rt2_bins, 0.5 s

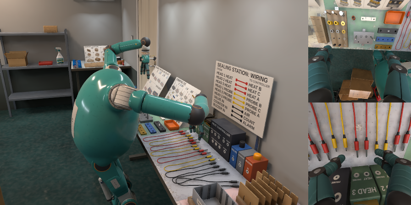R 482 -131 64, -1 9 -100, 0 100 9, 70, tips 0 -44 144, 12 43 145, -12 43 145. L 300 361 338, 0 0 -100, 0 -100 0, 126, tips 0 75 145, 12 -74 147, -12 -74 147. Base. Camera -164 -1268 733, 29 89 -34, 95 -31 1

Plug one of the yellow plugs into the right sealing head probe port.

0 129 129 124 128 128 128 114 128 128 128 128 128 128 128 128 128 128 128 128 128 128 128 0 128 128 128 128 128 128 128 128 128 128 128 128
